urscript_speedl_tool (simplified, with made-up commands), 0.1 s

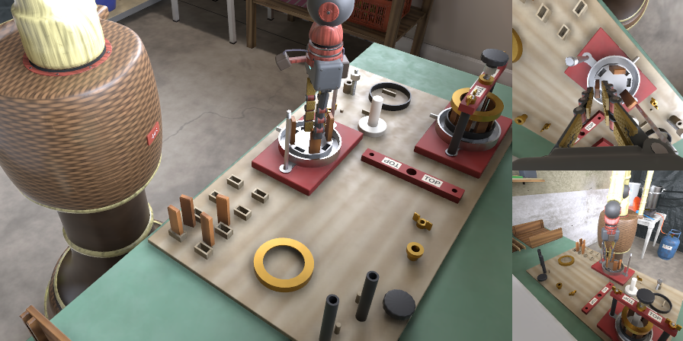R 129 644 815, 0 100 0, -15 0 99, 18. Camera 1530, 0 69 73, 100 0 0

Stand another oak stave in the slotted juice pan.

speedl(in_tool([0.039, -0.019, -0.169, 0.01, 0.00, 0.08]), a=5)
rq_move(221)
